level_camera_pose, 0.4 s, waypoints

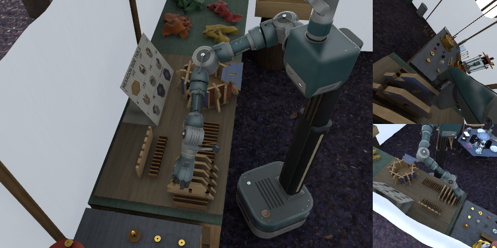R -57 1262 700, -20 98 2, -18 -2 -98, 7, tips 15 34 124, 23 56 126, 7 56 125, -10 40 61, -21 40 56. Base. Camera 2191, -3 78 63, 100 4 0
R486815425480598502482498402007t500500500i500500500m500500500r500500500l500500500 B500500500

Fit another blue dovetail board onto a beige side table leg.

R486790425480598502482498402000t501517494i498491497m499492496r500500497l500501497
